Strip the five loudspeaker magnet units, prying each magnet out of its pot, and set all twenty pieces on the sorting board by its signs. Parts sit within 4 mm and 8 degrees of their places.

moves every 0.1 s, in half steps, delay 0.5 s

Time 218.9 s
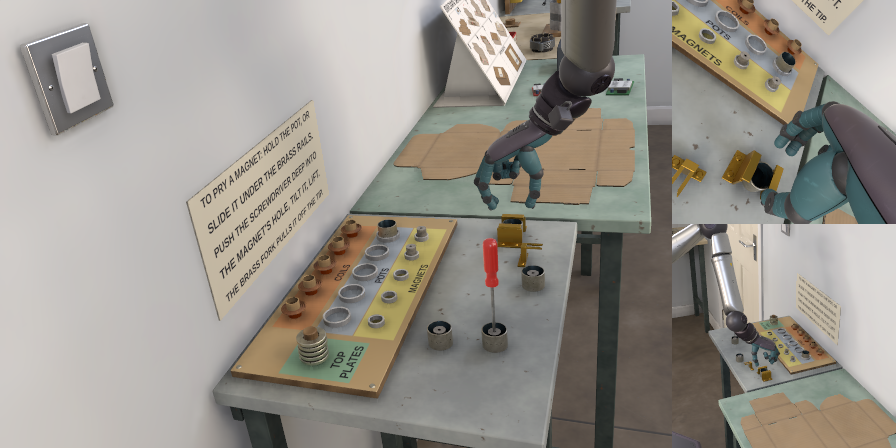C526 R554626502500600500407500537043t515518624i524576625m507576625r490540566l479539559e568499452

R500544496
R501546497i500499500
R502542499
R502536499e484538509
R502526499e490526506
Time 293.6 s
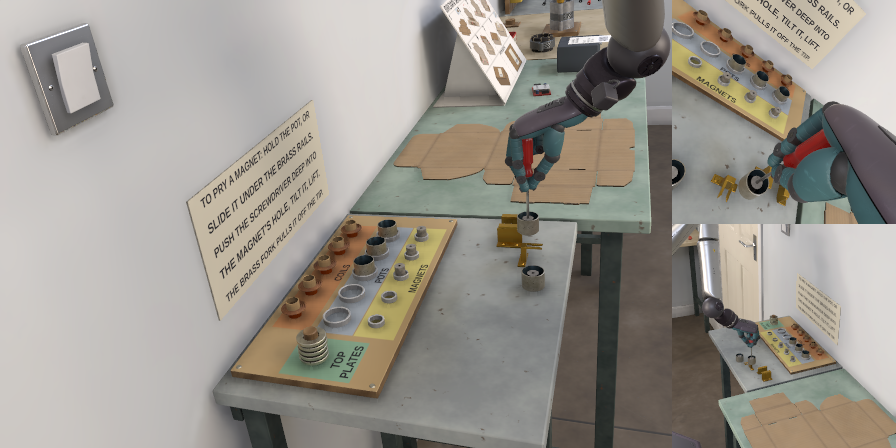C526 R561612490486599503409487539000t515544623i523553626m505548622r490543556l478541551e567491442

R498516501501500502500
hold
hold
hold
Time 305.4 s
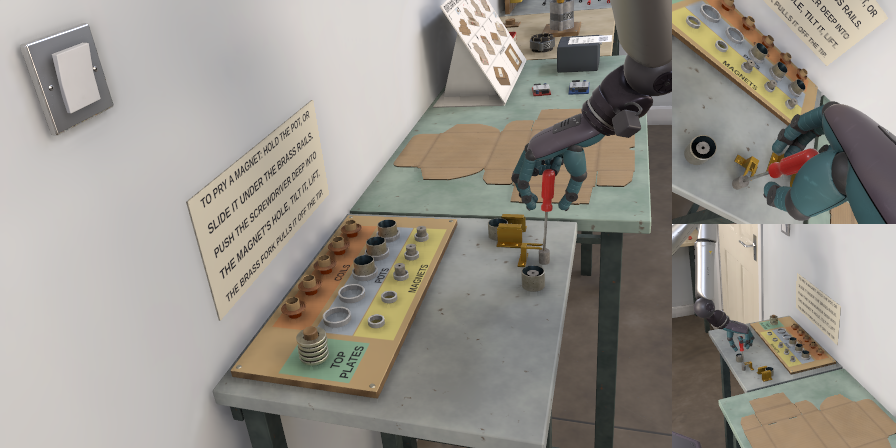C526 R562616477493599510407490536029t515525624i524569626m506569625r490540566l478539560e563491435

Rt500504500i499496500m500495500
Rt500505500m500495500
Rt501512496i499494498m500494497r500500499l500501499
Rt503524490i498489495m499489494r500500497l501500497
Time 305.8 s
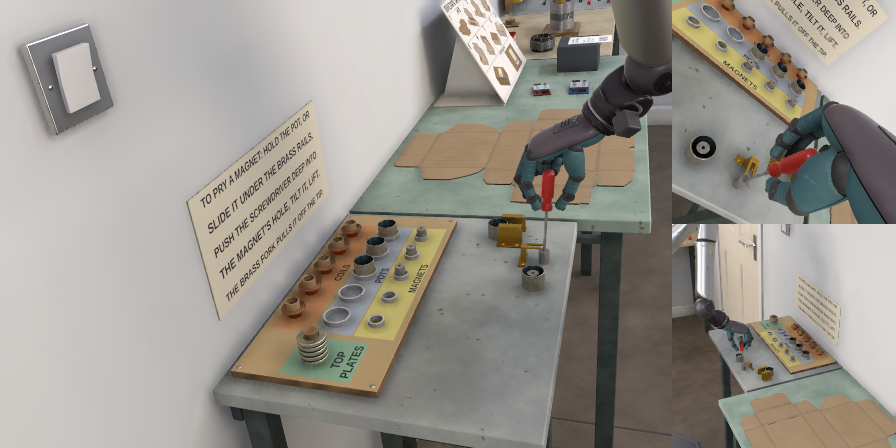C526 R562616477493599510407490536015t515531624i524560625m506563625r490540566l478539560e563491435

Rt503527488i497488495m499488493
R502494499t502522491i498490496m499489494r500500497l501501497
R500492500t501515495i498492497m500491496r500500497l501501497
R497492502r500500497
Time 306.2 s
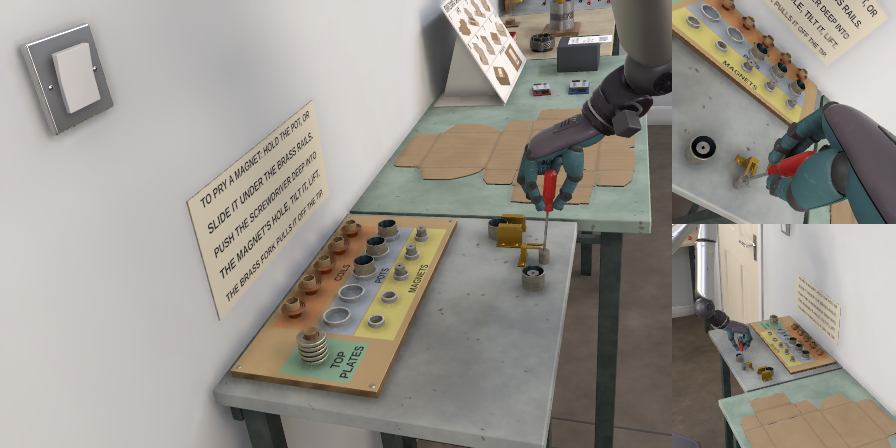C526 R562616477493599510407490536009t515533625i524556626m506559626r490540566l478539560e563491435

R491494505t500514495r500500497l500500498
R488496507r500500497l500500498
R485496506t500514495l500500498
R490492503i499493497r500501497l500501498
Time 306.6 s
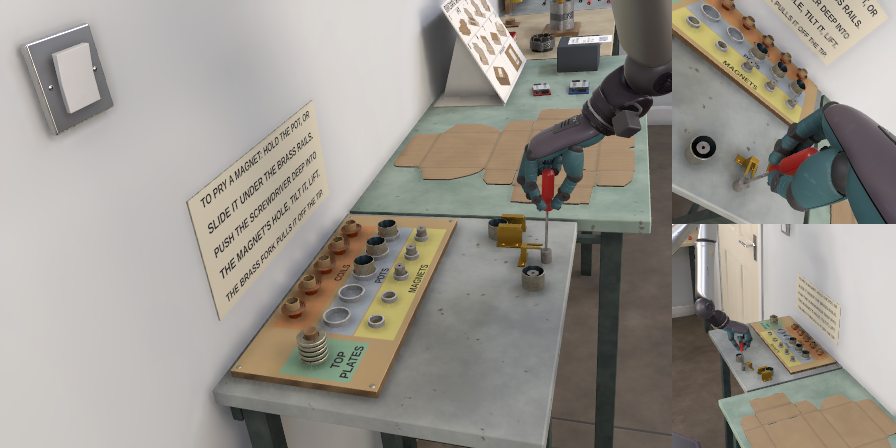C526 R562616477493599510407490536006t516536624i524555625m505559625r490540563l479540556e563490435

R495486503t501516495i499492498l500501498
R500480500t501518493i498491497m500489495
R500478500t501521492i498490496m500488494r499501499l500501499
R502480499t501519493i498491496
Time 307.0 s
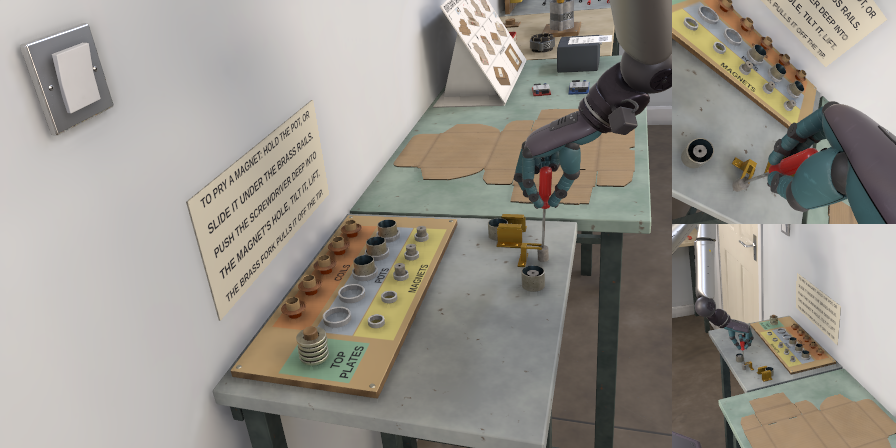C526 R560615478493599510407490536006t515535624i523555625m506559625r490540559l479540554e564490434

Rt501517493i498493497m499489494r499502499
Rt501516494i498495498m499489495
hold
Rt501517494i499494498
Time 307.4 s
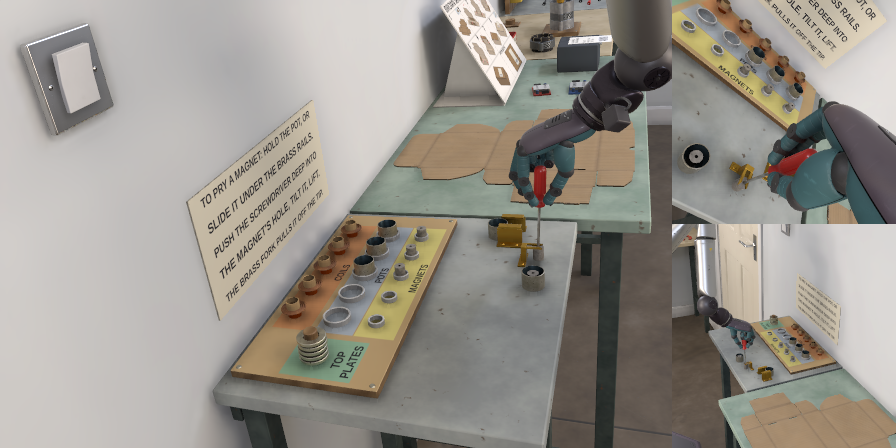C526 R559614478493599510407490536006t515535624i524554625m506559626r490541557l479541551e565488433

Rt501518493i499493497
R502486496t501517494
R500466493
R490454471499500498500t500516495i499495498e527452450
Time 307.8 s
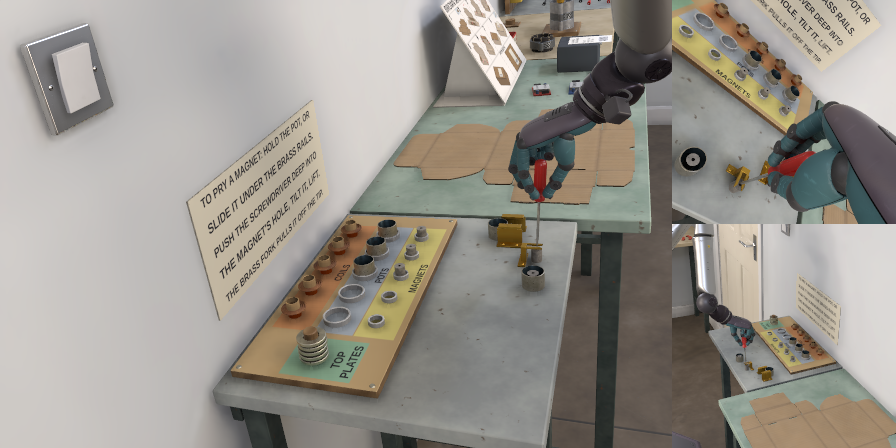C526 R559612478493599510407490536005t515536624i523553625m505559625r490542556l478542551e566486432

R473458437498500497500e526448425
R464472412496498493500t500515495m500490495e519454413
R462484409496498493500t500510497i499498500m500492497e518464418
R471492429
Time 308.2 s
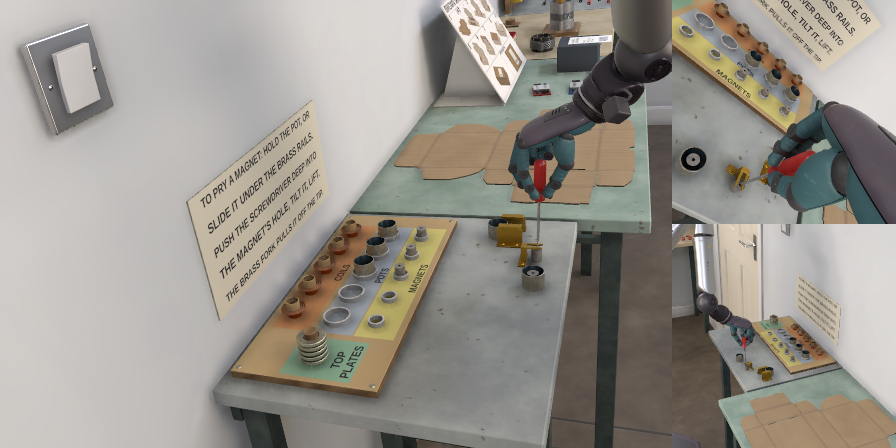C526 R559610478493599510407490536005t515536624i524553625m505559626r490543556l478542551e567485431

R485496458498500497500m500492496
Rt499509497
hold
Rt499508498i499498499m500493497
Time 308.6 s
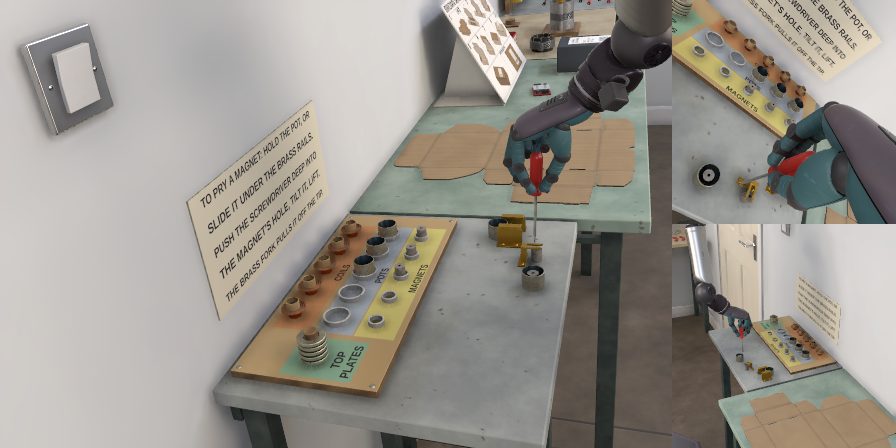C526 R554605467496600509407493536005t515536624i524553625m506559626r490543556l478542551e571477419

Rt499509497
R501498502498500501500
R502500508493500504500
R504504516487500505500
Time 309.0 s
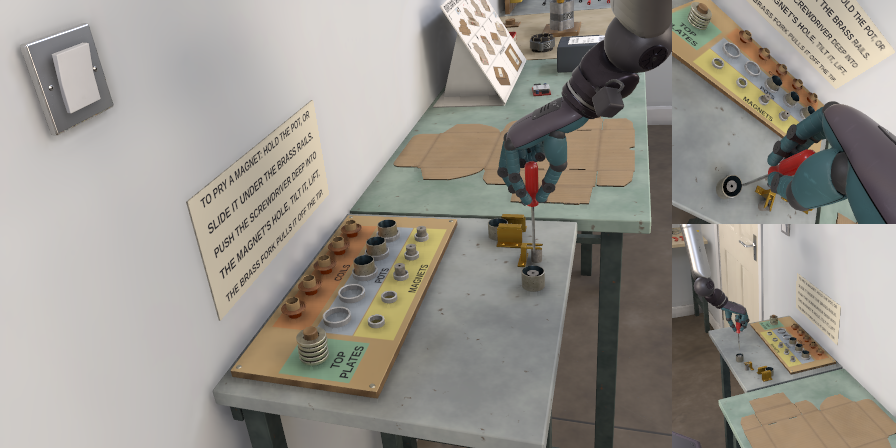C526 R552605461498600508407495536006t515535624i524554625m506559626r490543556l478542551e572475415

R509510527478500510500t500510497i500497499m500492497
R512516537470500512500t500511497
R514522545462500515500t500511496m500492496
R515526547456500516500
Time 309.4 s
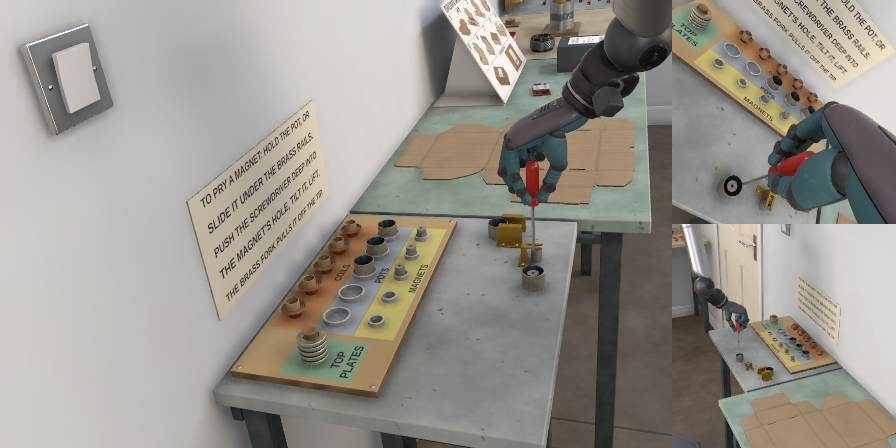C526 R552605461497600508407495536006t515535624i523554625m506559626r490543556l478542551e572475415

R516526544460500514500
R515524535464500514500
R513520527474500510500t500511497m500491496
R509516520480500509500t500512497i499497499
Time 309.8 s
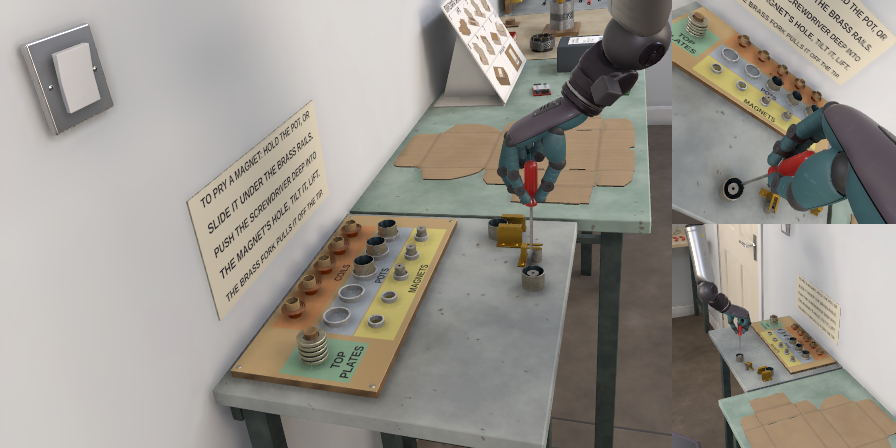C526 R553607466491599493407494537006t515535624i524553625m506559626r490543556l478542551e572478428

hold
Rt500513496
hold
hold
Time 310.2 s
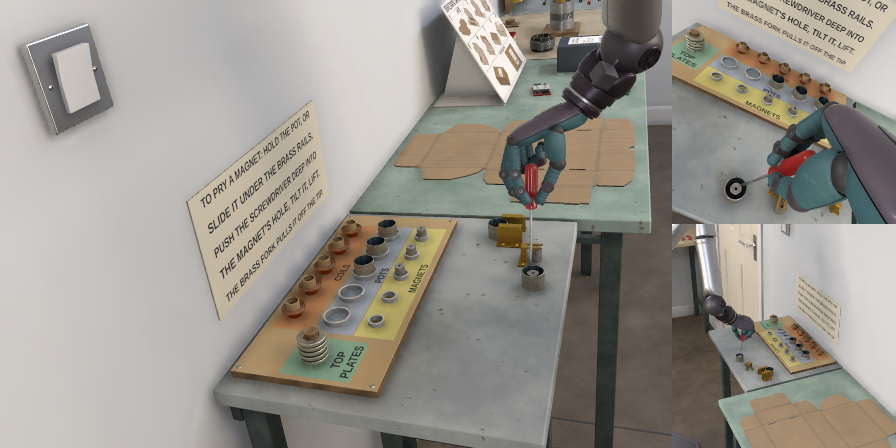C526 R554611472484595473407495538006t515535624i524553625m506559625r490543556l478542551e573486443

R505502493501500502500t501512496
R510504485505502504500
R513506479507502505500
R512504477507502505500
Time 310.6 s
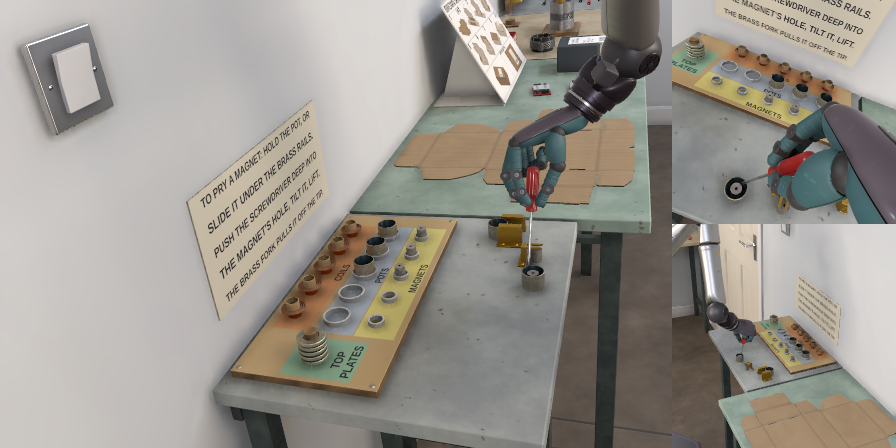C526 R555612473482593468408495538006t515535624i524553625m507559626r490543556l478542551e573489447

hold
R504502491
R502504496
R503506498
R504506502
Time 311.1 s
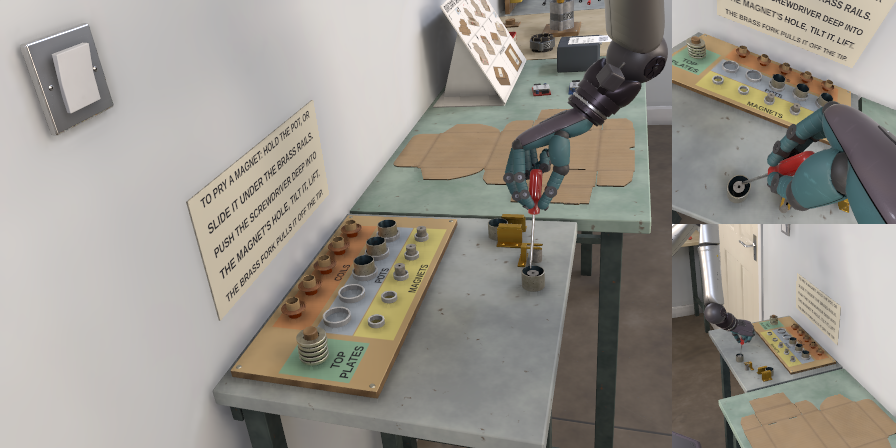C526 R556613471480593470408493538006t515535624i524553625m507559626r490543556l478542551e573489448

R505502504
R506502506
R506500506
R504500502504500500500
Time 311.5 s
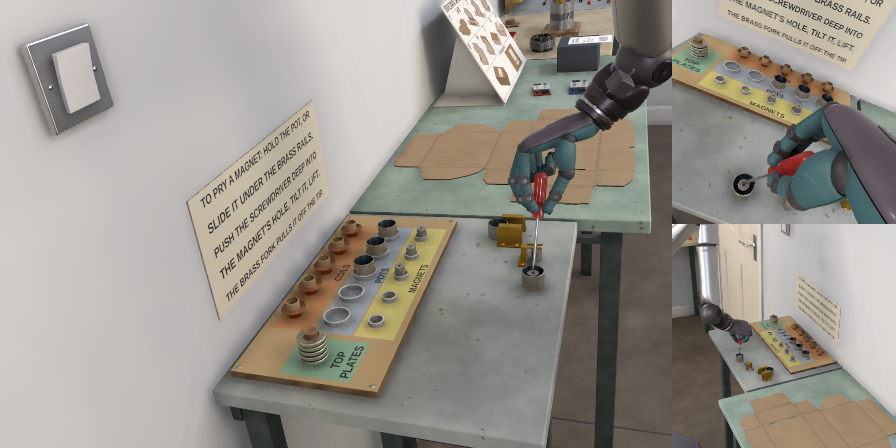C526 R556613470479594472408491539006t515535624i524553625m507559626r490543556l478542551e573489448

R501498497509500495500
R495496487517500490500
R487494477524500486500
R481492467531500482500
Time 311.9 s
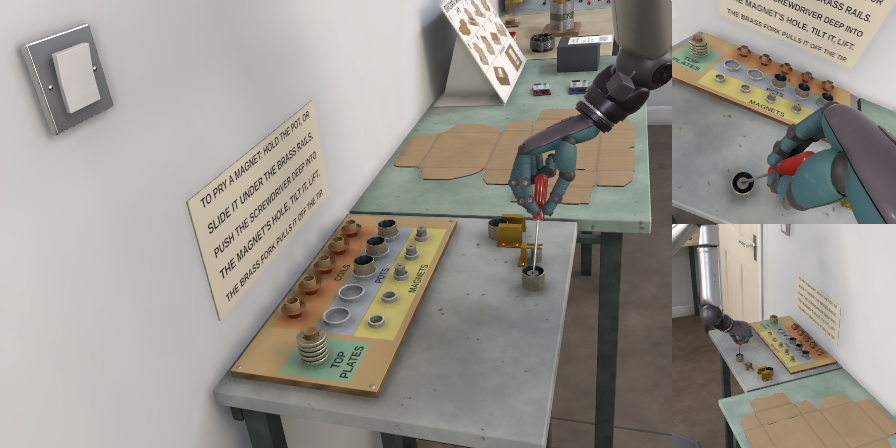C526 R557614470479594472408491538006t515535624i524553625m507559626r490543556l478542551e573490449

R478494462535500480500e471468401
R478498457537500476500
R479500459535500477500
R487502468527500482500
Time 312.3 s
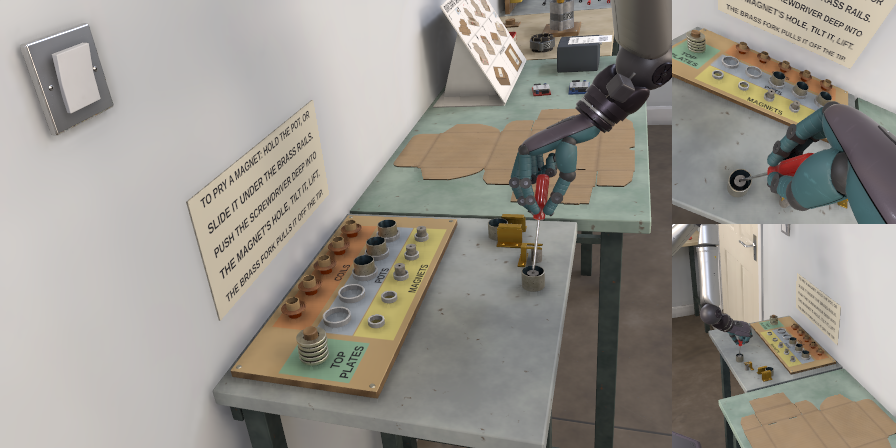C526 R557614470482596477408492538006t515535624i524553625m507559626r490543556l478542551e572488444

Rt501513496i499498499m499490495
hold
hold
hold
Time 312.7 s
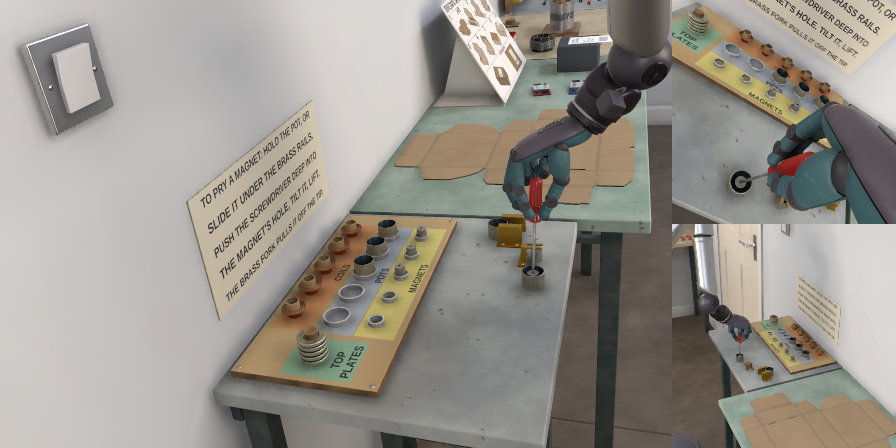C526 R553613465493600495407495537006t515535624i524553625m507559626r490543556l478542551e567483428

Rt501514495i499496499m499489495
R503502501t501515495
R503508501
R503506501
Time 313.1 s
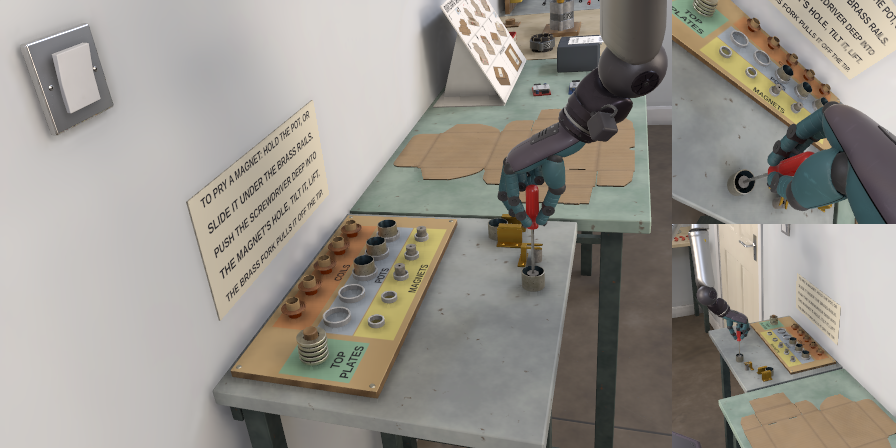C526 R552614462499600504407497536006t515535624i524554625m507559625r490543556l478542551e566482422

R502500499
R496496493
R486496480t500514495m500490495
R475498468
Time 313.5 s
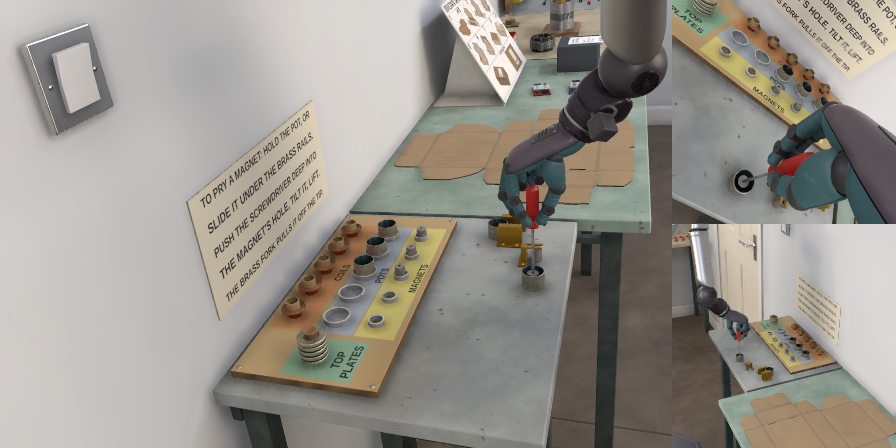C526 R552614462499600504407497536006t516535624i524554625m506559625r490543556l478542551e566482422

R468498461502500499500
R467498459
R467498459
R467498459
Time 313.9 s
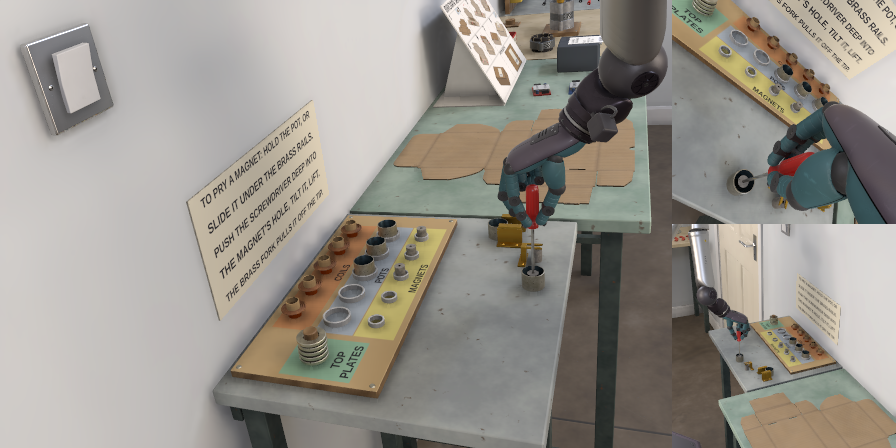C526 R552614462499600504407497536005t516535624i524554625m506559625r490543556l478542551e566482421

R466498460502500499500
R471502466
R481508479
R493510492
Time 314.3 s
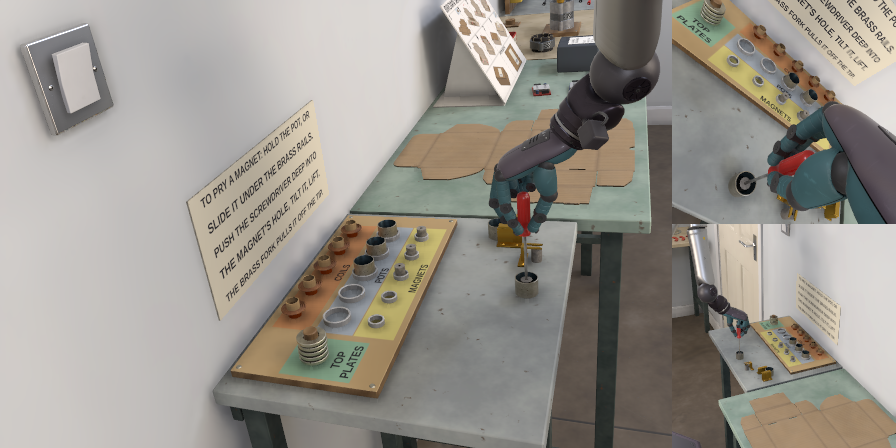C526 R547614457499600505407497536006t516535624i524554625m507559625r490543556l478542551e565482416

hold
R503508501
hold
hold
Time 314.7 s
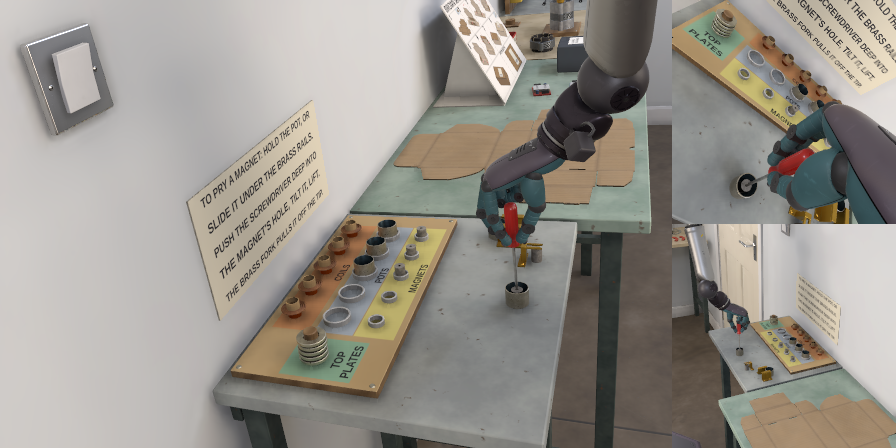C526 R541614450500600506407498537006t516535624i524554625m507559625r490543556l478542551e564481409

R507508505496498505500
R511508507492498507500
R513510511490500510500e489516536
R512510509489500509500t500511496i499498499m499493497
R510510506492500507500t500504499i500499500m500497499
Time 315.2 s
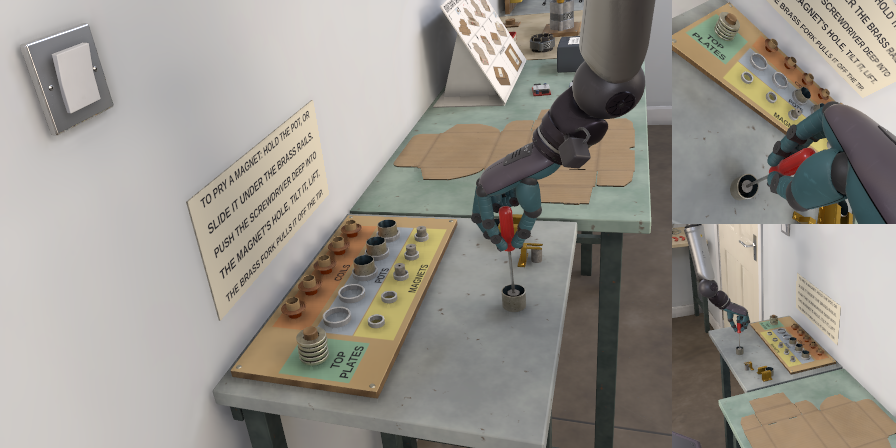C526 R540614449500600506407498537005t516535624i524553625m507559625r490543556l478542551e564481408

R509508504t500499500i500501500m500501500
Rt500496500i500503500m500503500
Rt500495500i500505500m500505500
Rt499483500i499518500m500517500r500500503l500498504
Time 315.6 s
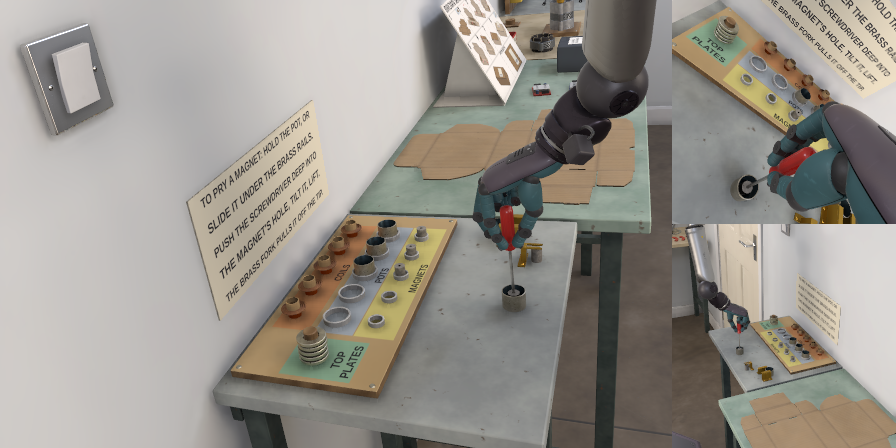C526 R541614450496600503407495536005t516536624i524553625m507559625r490543556l478542551e564482413

Ri500520500r500499504l500499503
Rt499489500m500510500r500498507l501498506
Rt500496500r500499504l501499504
Rr500501504l500500503
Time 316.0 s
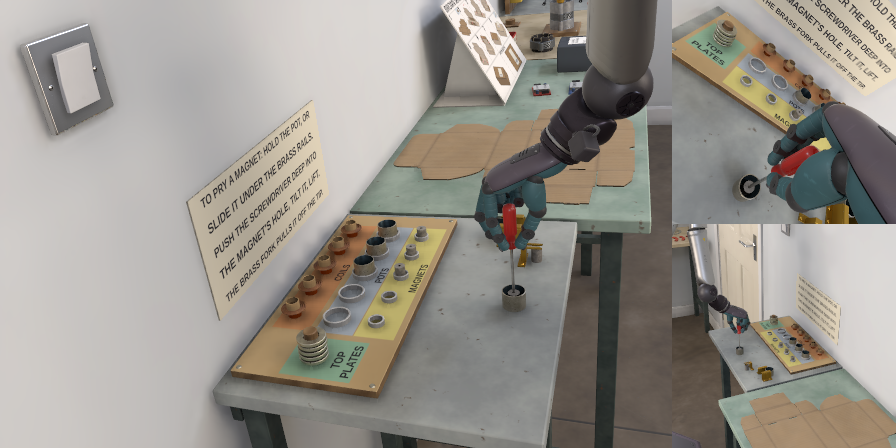C526 R542615450494600500407494536010t516533624i524555625m507561625r490543556l478542551e563484415

Rr500500502l500500502
Rr500500502
hold
Rr500499501l501500501
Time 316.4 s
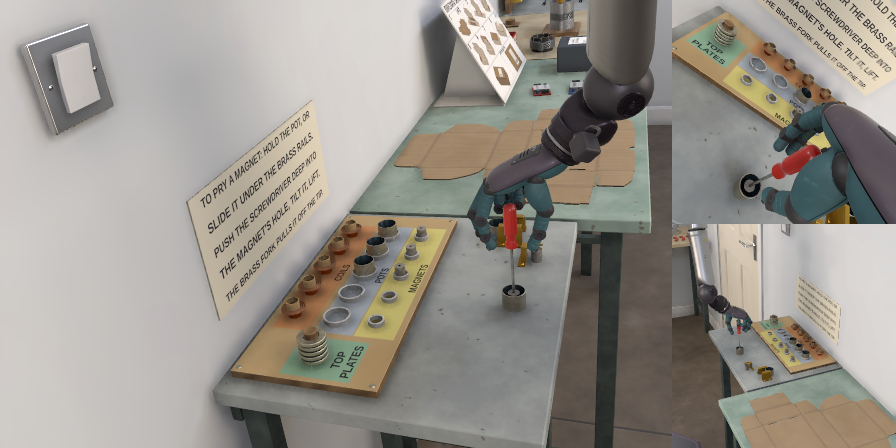C526 R542616450494600500407494536042t515518624i524574626m507576625r490541560l478540555e563484415

Rr500499501
hold
Rr500500501
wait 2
R509486516
R516474537500498500500t500505500i500495500m500496500
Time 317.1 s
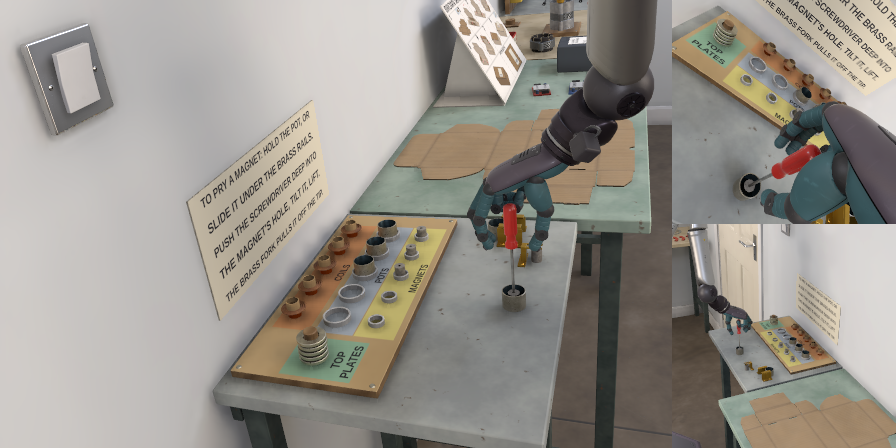C526 R542616451494600500407494536044t515517624i524576625m507576625r490540566l479539559e563484415

R528476565500492500500
R535488581500482500500t500505500i500495500m500496501
R535502577502470499500t500501500i500499500m499500500
R529510559502460499500t500506499i500497499m500497499r500500499l500500499
R524512537502452499500t500502500i500498500m500498500r500499500l500499500e496528558
R518514524501450497500t500507498i500496499m500496499r500500498l500500499
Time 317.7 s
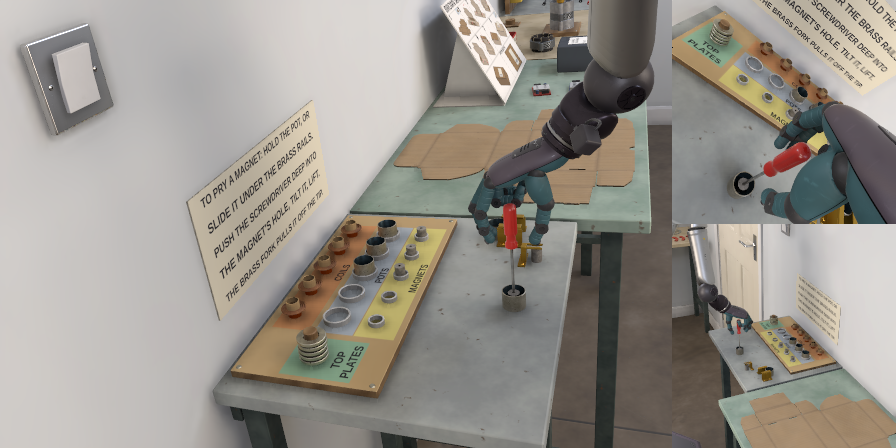C526 R543613455494600500407494535038t515520624i524573625m507573625r490540566l479539559e566481418

R515514519501448497500t500498501i500501501m500501501r500500501l500500501
R514514517501448497500m500500501
R515512519502450499500m500501501r500500501
R515512519502450499500t500499500
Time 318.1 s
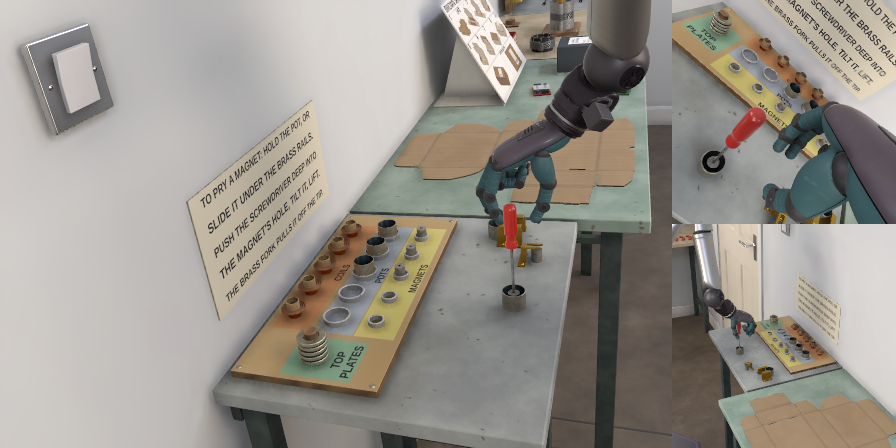C526 R548614465494600500402495517030t515525624i524569625m506571625r490540566l479539559e567484430

R515512519502450499500
R513512518500450500500
R513512518499448498500
R513512518501448497500
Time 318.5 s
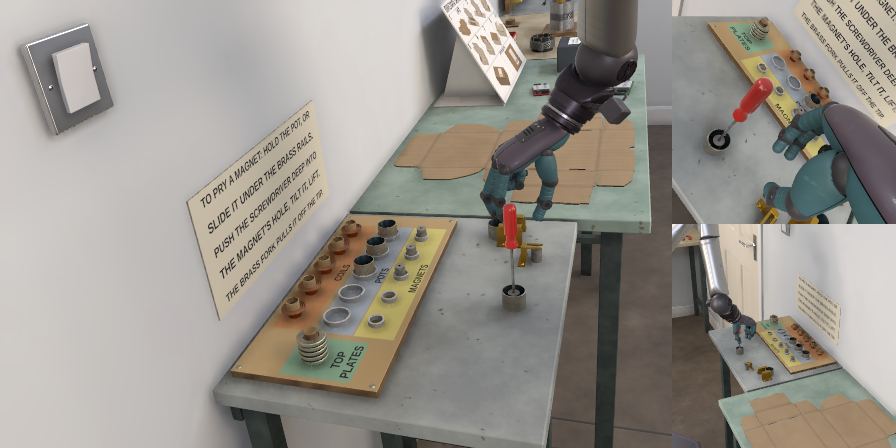C526 R550616468496600499401496488032t515523625i524570626m506570626r490540566l478539560e566489437

R514514517501448497500
R514514517502450499500
R514514517502450499500
R515512519502450499500
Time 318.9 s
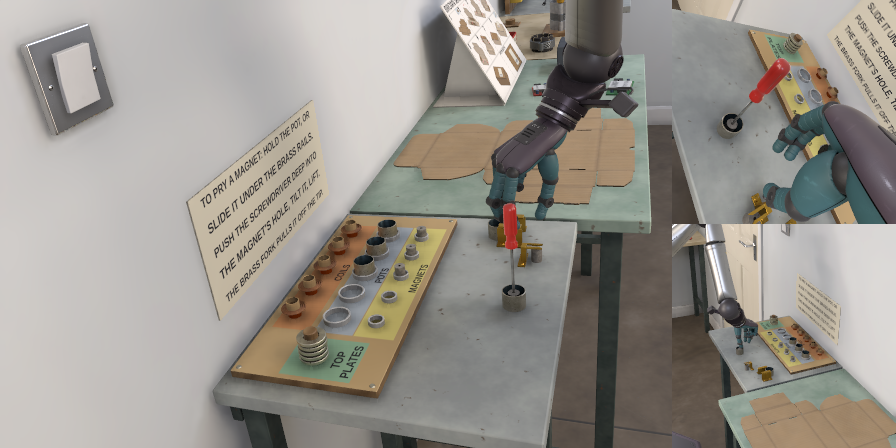C526 R552618471497600499408497461032t515523624i524570626m506570626r490540566l478539560e565493442

R513512518502450499500
R513512518502450499500
R513512518502450499500
R514514517501450497500
